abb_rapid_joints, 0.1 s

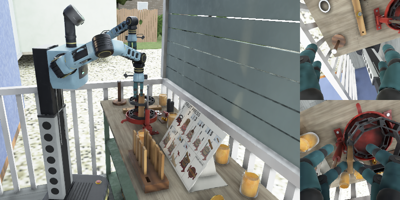R joints 121 19 -122 95 -60 69 150, 464 -58 253, -1 -1 -100, -3 100 -1, 57, tips 19 -36 131, 19 36 131, -19 12 130, -19 -12 129. L joints 131 72 -98 107 -67 116 -51, 386 338 436, 0 0 -100, 0 -100 0, 112, tips 19 66 131, 19 -66 131, -19 -66 131, -19 66 131. Torso joints 757. Base. Camera 573 -1519 742, -2 94 -34, 100 3 2
T_ROB_R: MoveAbsJ [121.3,18.9,-122.3,95.4,-60.5,69.3,150.4], vmax, fine, tool0;
T_ROB_R: g_MoveTo 56.5;
T_ROB_R: Set_thumb [18.6,-36.4,131.0];
T_ROB_R: Set_index [18.6,36.3,131.2];
T_ROB_R: Set_middle [-18.6,12.2,129.5];
T_ROB_R: Set_ring [-18.6,-11.9,129.3];
T_ROB_L: MoveAbsJ [131.1,71.6,-97.8,106.6,-67.4,115.6,-50.6], vmax, fine, tool0;
T_ROB_L: g_MoveTo 111.7;
T_ROB_L: Set_thumb [18.6,66.1,131.0];
T_ROB_L: Set_index [18.6,-66.1,131.0];
T_ROB_L: Set_middle [-18.6,-66.1,131.0];
T_ROB_L: Set_ring [-18.6,66.1,131.0];
Set_torso [756.5];
Set_base [0.0,0.0,0.0];

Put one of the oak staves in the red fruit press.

T_ROB_R: MoveAbsJ [119.2,18.4,-123.8,95.9,-62.5,66.4,151.3], vmax, fine, tool0;
T_ROB_R: Set_thumb [18.6,-36.5,131.0];
T_ROB_R: Set_index [18.6,36.6,131.2];
T_ROB_R: Set_middle [-18.6,6.7,127.7];
T_ROB_R: Set_ring [-18.6,-5.6,126.9];
Set_base [-0.1,-0.1,0.0];
